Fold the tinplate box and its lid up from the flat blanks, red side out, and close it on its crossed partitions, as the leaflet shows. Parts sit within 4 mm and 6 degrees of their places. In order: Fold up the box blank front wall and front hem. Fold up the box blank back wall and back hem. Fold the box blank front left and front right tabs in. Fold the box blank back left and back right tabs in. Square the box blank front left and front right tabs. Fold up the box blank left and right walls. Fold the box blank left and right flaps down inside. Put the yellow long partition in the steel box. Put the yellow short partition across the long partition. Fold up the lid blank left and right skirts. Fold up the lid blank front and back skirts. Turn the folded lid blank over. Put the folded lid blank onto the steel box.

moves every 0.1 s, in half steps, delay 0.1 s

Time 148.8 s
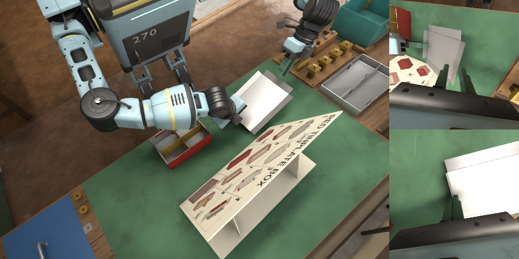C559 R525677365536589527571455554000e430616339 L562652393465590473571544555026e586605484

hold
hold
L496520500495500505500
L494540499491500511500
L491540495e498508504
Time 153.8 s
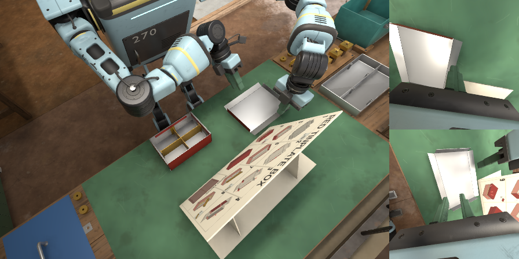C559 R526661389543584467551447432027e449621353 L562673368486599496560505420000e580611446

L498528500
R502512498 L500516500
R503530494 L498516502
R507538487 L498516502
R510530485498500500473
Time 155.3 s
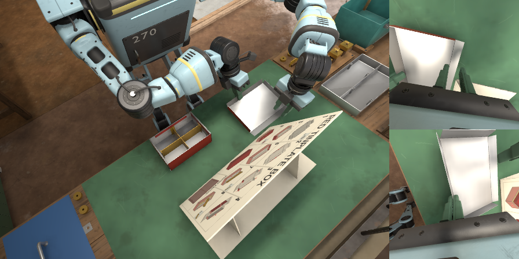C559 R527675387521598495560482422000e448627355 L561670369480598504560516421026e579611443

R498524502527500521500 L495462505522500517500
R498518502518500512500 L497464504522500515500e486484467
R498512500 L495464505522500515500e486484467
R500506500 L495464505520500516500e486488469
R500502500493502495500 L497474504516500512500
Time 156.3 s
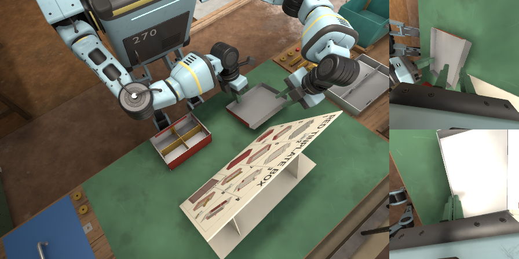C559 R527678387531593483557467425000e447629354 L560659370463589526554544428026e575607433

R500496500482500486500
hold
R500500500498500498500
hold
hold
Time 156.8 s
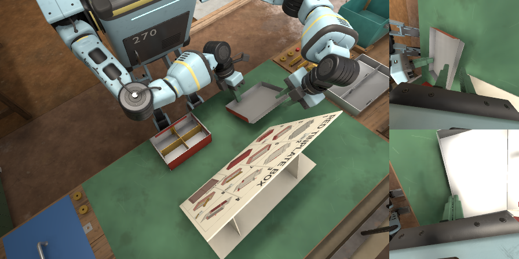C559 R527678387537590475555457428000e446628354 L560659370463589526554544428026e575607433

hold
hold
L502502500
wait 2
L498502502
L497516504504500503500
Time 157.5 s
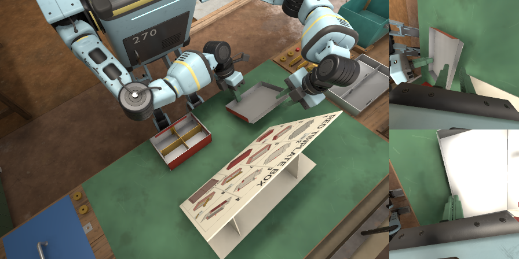C559 R527678388537590475555458428000e447628354 L560659371463589526554544428026e575607433

L495530507507498505500
L491534511506498503500
L490528513502500502474
L493516509
hold
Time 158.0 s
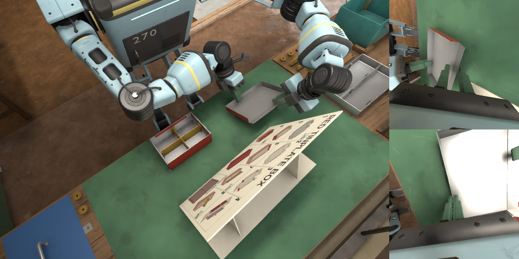C559 R527678388537590475555458428000e447628354 L558666373460587529554548430008e575612434

hold
R500498500500500500524
hold
hold
hold
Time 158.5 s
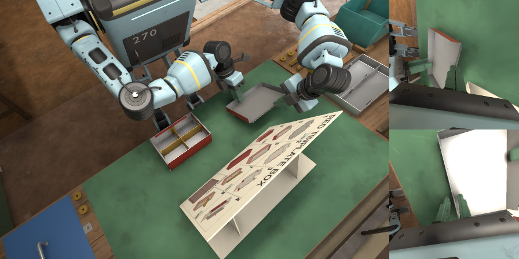C559 R527677388536590475555458428024e447628354 L558666373460587529553548430000e575612434

R498498500 L500502500498500498500
R494488503 L502514498484500488500
R491476507 L503528496471500477500
R487468510 L505538495466500472500
R483466506500498500524 L505542495464500472500e523500554
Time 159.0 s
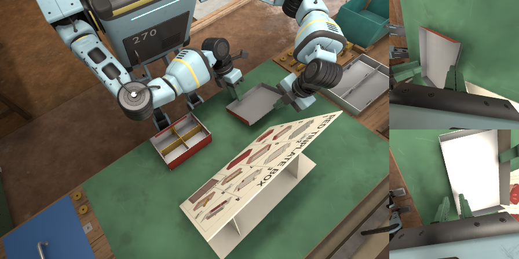C559 R525673389537590475555457428024e446626353 L559671372472595513559528424000e578612441

R466462486498486500500 L504540498467500474500
R449460464494472501500 L502534498471502477500
R442468451490456503500 L500528498480502486500
R441476449486440504500 L500518498489500491500
R447484444484434504500
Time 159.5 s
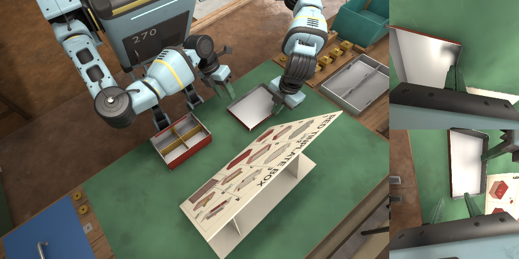C559 R512664380543588481575454453048e431618340 L559679372488599493561501421000e581613450

R454486437484434504500 L500504500498500498516
R463486430484432504500
R469486427484432504500 L500498500500500502524
R471486427487432506500 L502472498511500509500
R473486427487432506500 L500450496520496516500
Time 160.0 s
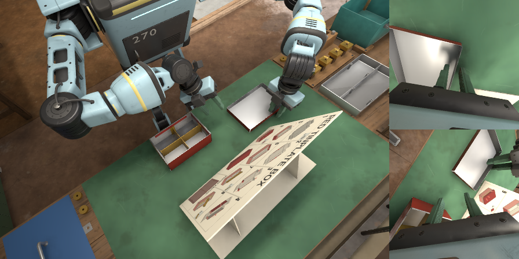C559 R502660362547588497588454513048e407608330 L559677372486599495561505421024e581613449

R473488427484434504500 L483454494517472508500
R474488431484436502500 L463474492510448497500
R474488433486434504500 L451490492507436491500e496490484
R474486433486436504500 L448496490505434489500e493490479
R482492454490456503500 L446500490505434489500
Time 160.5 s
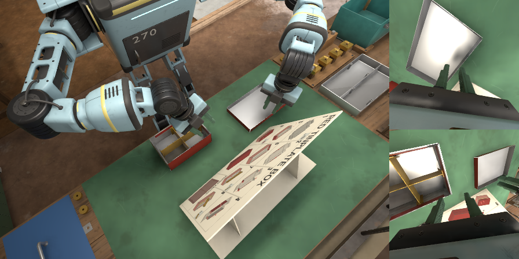C559 R495656343541590512565461566048e396603329 L550670370487599499589511456024e580610443

R494496481 L444500489505432489500
R500500498498496500500 L444500491507430489500
R500500502 L444500491507430489500
L444500489505430489500e477496456
L444500489505430489500
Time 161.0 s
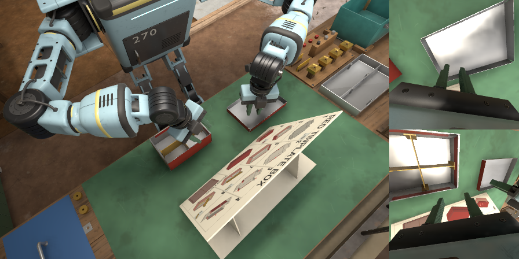C559 R494655340540591514559463572048e396603329 L536670367497600499599503513024e576611436

L448504490505432489500
L453514492505432489500
L469512496505454491500
L488504499502482496500
L500500500
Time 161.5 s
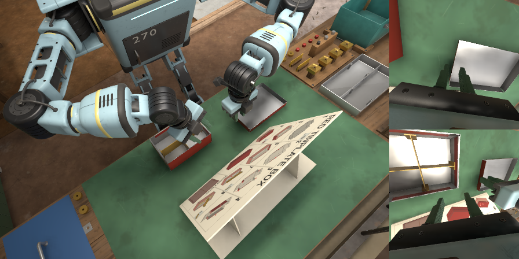C559 R494656340540591514559463572048e396603329 L525672365506600504579493561024e568612424

L502500500
L500502500500500502500
L498508500
L500518502500500500491
L500530502
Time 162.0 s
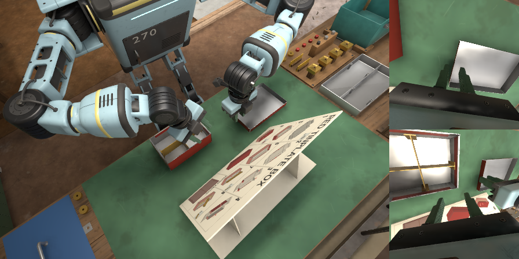C559 R494656340540591514559463572048e396603329 L525674365505600504579494561017e568613425

L500540500500500500483
L500530500
L498510500
L491472495488498516500e521488524
L482422486472496536500e543480553
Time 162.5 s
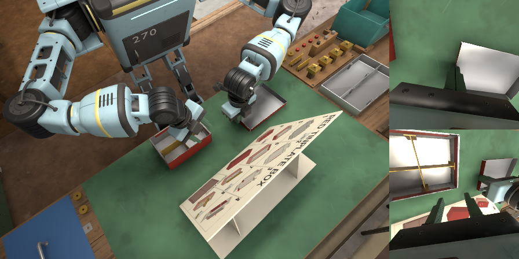C559 R494656340540591514559463572048e396603329 L524677365501600501579499561000e569615426

L480386482460494551500e554482578
L480380486456494556500
L487388490453494558500
L489398493451494558500
L494410499449492559500
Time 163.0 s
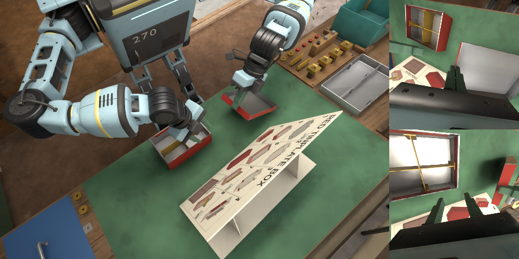C559 R494656340540591514559463572048e395603329 L520647361455580460560560553000e581615450

L496422502449494559500
L501438506449494559500e506544598
L503452510448494557500
L503468512451494548500
L503484512459494541500e468580554
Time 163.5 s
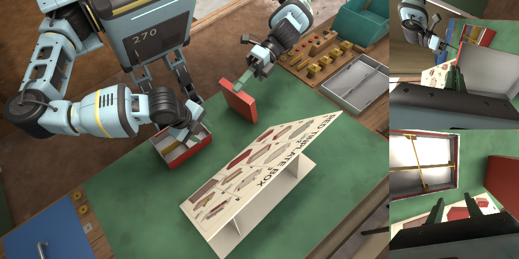C559 R494656341540591514559463572048e395603329 L520632363431529434521596520000e582625470

L503492510462494539500e454594540
L501504510462496539500
L499520510462498537500
L501526510462500537500
L501520508473500527500
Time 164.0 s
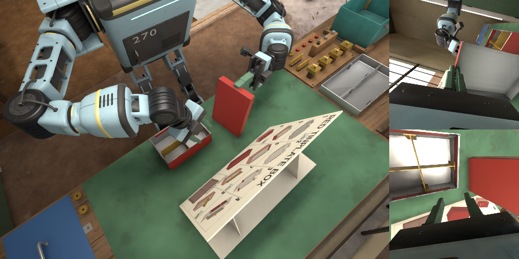C559 R494655340540591514559463572048e395603329 L520633366432480430486598486000e567652481

L500510504487500512524
hold
hold
hold
L500500500502500500512
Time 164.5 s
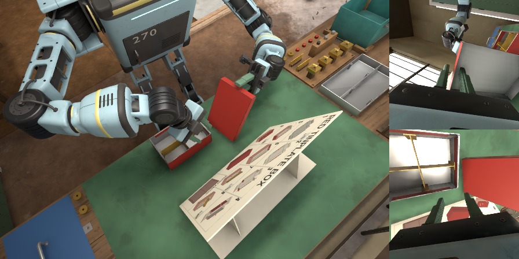C559 R494655340540591514559463572048e396603329 L521635367434468432478595477024e556663481

L512506513513500490500
L530512531527500475514e562436543
L543524543538500463500
L546540547541500459515
R507502509 L541554543543500457500
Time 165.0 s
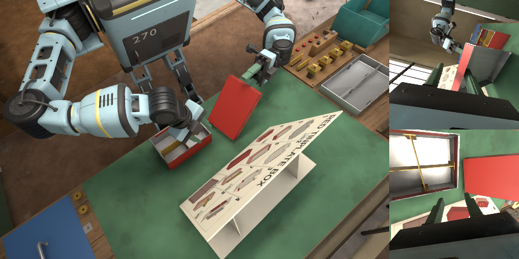C559 R494655341540591514559463572048e396603329 L529641375431503428502600502064e571644491

R520504520 L535564538545502456516
R528506529 L528574531547502456500
R530504529 L521582522547500454500
R528504531 L514580514545500456500
R528504529 L511576511542500461500
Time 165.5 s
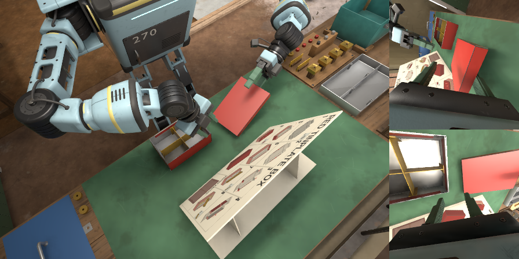C559 R500656347540591514559463572048e401603329 L535659382441553439537585538080e580627492

R528506529 L509568507534500466500
R530508529 L507556505529500470500
R528514529 L509534507520500480500
R523518525 L514514512511500489500
R521524524 L518504520505500495500
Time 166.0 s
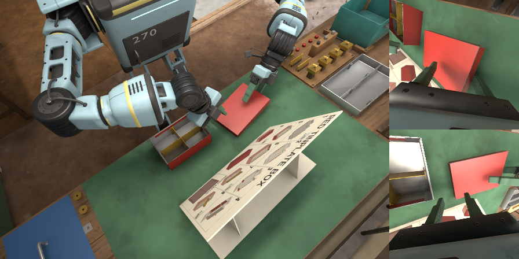C559 R508660355540591514559463572048e412605331 L538673384459580457556560557079e581628482

R518530518 L523504525503500496469
R514536514 L517506522505498475500e507478505
R509536509 L508504513506498447500
R505536505 L505498507502496447500
R502540504 L512500513501496472500
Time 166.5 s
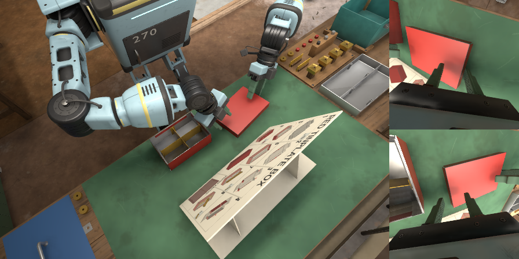C559 R511668358540591514559463572048e416609332 L541673389481589460568542560048e582625483

R502532504 L514502514
hold
L500500502
hold
hold
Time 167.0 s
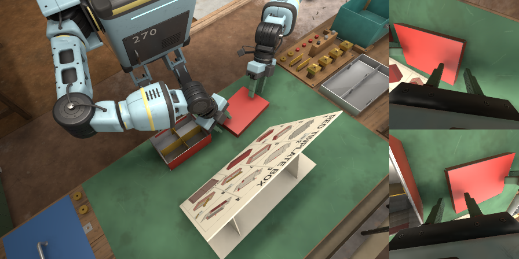C559 R512673359540591514559463572048e416613333 L543674391488591460570536561048e582625483

R510504515 L491504495
R519508528 L485508490
R521508528 L482508486
R516502518 L484502484
R509494509 L491492489
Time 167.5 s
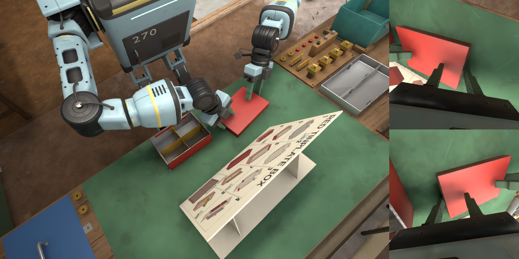C559 R515674363539591513560464572049e421614334 L540675389488591460570536562049e581627479

R505480507 L493480493
R505448509502500498500 L495450495498504502500
R501422508502502498500 L493422491496506502500
R488414499502504498500 L480414482496506502500e508476467
R469424490504504498500 L460424473498506502500e506484445
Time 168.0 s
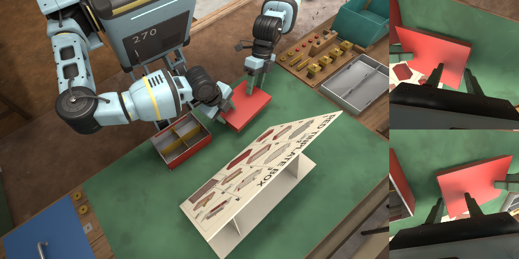C559 R515663363539591511561465571049e421608333 L540663388488591461572535560050e583624477

R447452476504504498500 L439452459498506502500
R432480468504504498500e419486481 L422478451496506502500
R423494463504504498500e410494485 L415494448496506502500
R421496463502504496500e408500491 L413498446496506502500
R421500463502504498500e405502495 L413500446498506504500
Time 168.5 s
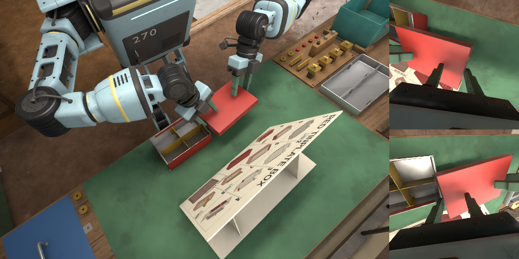C559 R497654354540591510565465568049e404602329 L523655377487591461574535557049e580625457

R421500461504504498500e405500501 L413498446497506504500
R421500461504504498500 L413498446496508502500
R421500463 L413498446496508502500
R421500463502502498500 L413498446496506502500
R423502463502504498500 L413502448496506502500
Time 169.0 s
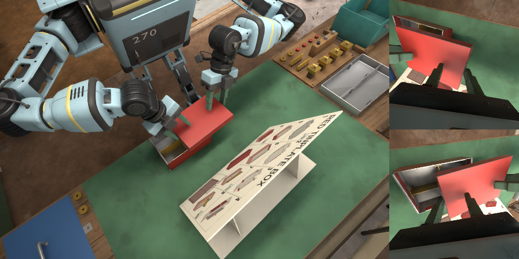C559 R472655341540591508568465565049e374602331 L500655363485591463577535553050e565630429

R427512464502504498500 L417510449496506502500e444504438
R436520469504504498500 L426518456497506504500e450506452
R462516484 L452514471
R492506499502500498500
hold
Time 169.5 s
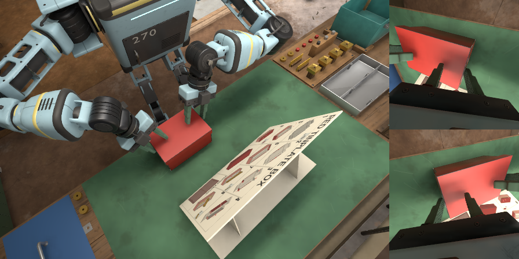C559 R458658334541591506570464562049e360603336 L486658355483591463579535551050e555631419

hold
hold
hold
hold
hold
R505502507 L492502497
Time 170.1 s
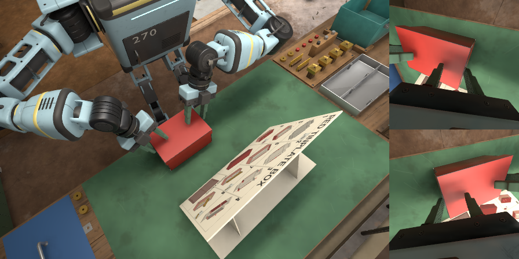C559 R459658334540591506570465562049e360603336 L487658355483591463579535550049e555631419

R503504508 L492506497
R505508507502498500500 L492508497497502504500
R505510507 L494510497
R507510507 L494510497
R505510507502500496500 L494510497
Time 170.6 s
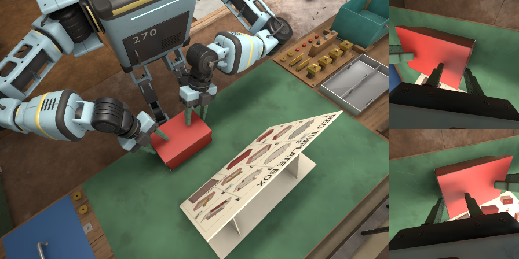C559 R458660334539592506570466562049e360604336 L486661355482591462579536550050e555632420

R505512507 L494510497
R505512507 L494510497
R507510505 L494510497
R507510505 L494510497
R507512507 L494510497
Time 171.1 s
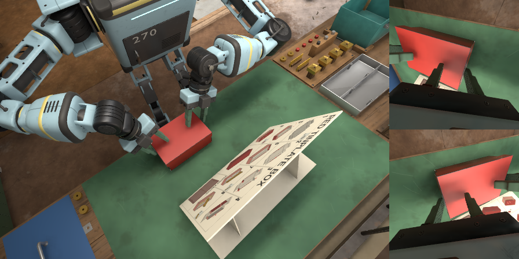C559 R458663334540592506571466562049e360605336 L486664355482591462579536550049e555634421

R507512507 L494510497
R507512507 L494510497
R505510507 L494510497
hold
R500500500500500500500 L500500500500500500500
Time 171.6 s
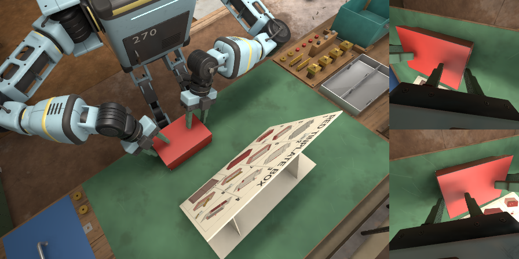C559 R458665334540592505571466562049e360606336 L486666355482591462579536550049e555635421

hold
hold
hold
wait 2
R493498495502500500522 L507498505500500500521
R485492490 L514494512
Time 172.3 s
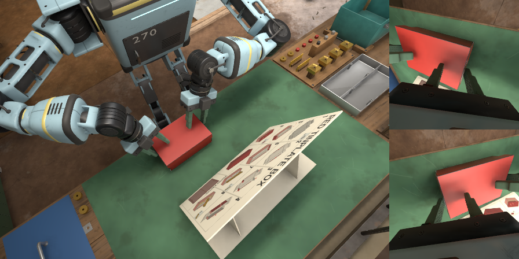C559 R458665334539592505571466562048e360606336 L487666355483591462579536550049e556635421

R476480485500500500500 L520480520
R468462484 L523462525
R458438483 L530438535
R446418482 L532418547
R440410483 L531410555e538454518
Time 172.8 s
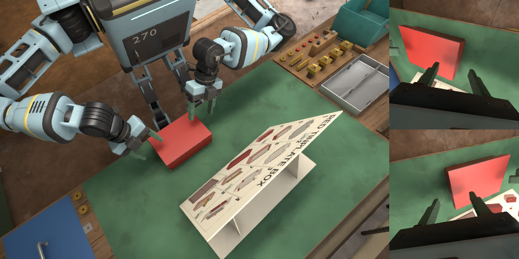C559 R449655330540592505571466562070e350601341 L493655362483591462579536550069e563630426

R442418487 L528418553e536454518
R463450494 L518450534
hold
R500500498
hold
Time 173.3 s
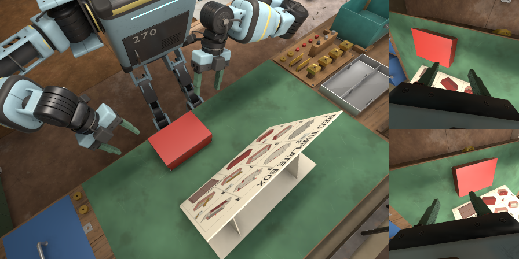C559 R439641328540592505570466562070e344598345 L498642371483591462579536550069e568623428

hold
hold
L498498500
hold
hold
